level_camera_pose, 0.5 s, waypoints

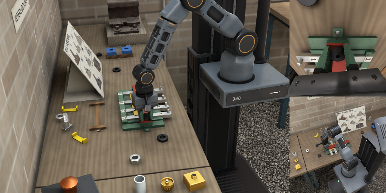R -33 820 1297, 0 100 0, -95 0 -31, 29. Base. Camera 874, -2 49 87, 100 4 0
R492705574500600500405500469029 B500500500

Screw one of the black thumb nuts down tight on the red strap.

R492705574501600500431500573001
